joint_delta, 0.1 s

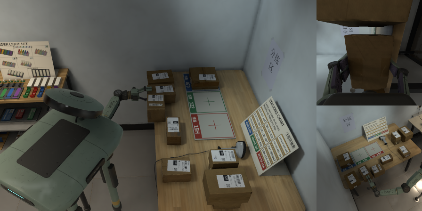R joints -47 56 51 51 52 68 -4, 938 89 54, 53 -85 -2, -2 1 -100, 90. Torso joints 586. Base. Camera -439 -699 1438, 64 34 -69, 46 -89 -1

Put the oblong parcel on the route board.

R488509496532494494471492 B500500500
